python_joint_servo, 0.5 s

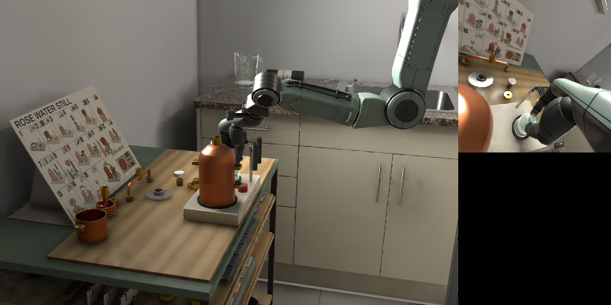R joints -15 3 101 -33 -82 59, 571 22 964, 3 -2 -100, 70 -71 4, 8, tips 20 36 148, 22 72 150, 8 54 76, -14 52 67. Torso joints 838. Base. Camera 222 1445 1504, 23 -91 -33, -97 -24 1
arm.servo_j([-0.256, 0.045, 1.757, -0.580, -1.437, 1.025])
arm.gripper.move(0.008)
arm.move_thumb(0.020, 0.036, 0.148)
arm.move_index(0.022, 0.072, 0.150)
arm.move_middle(0.008, 0.054, 0.076)
arm.move_ring(-0.014, 0.052, 0.067)
torso.move(0.838)
base.move(0.000, 0.000, 0.000)

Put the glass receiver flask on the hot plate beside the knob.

arm.servo_j([-0.256, 0.045, 1.755, -0.580, -1.436, 1.026])
arm.gripper.move(0.020)
arm.move_thumb(0.019, 0.028, 0.149)
arm.move_index(0.020, 0.082, 0.150)
arm.move_middle(0.008, 0.051, 0.081)
arm.move_ring(-0.014, 0.049, 0.074)
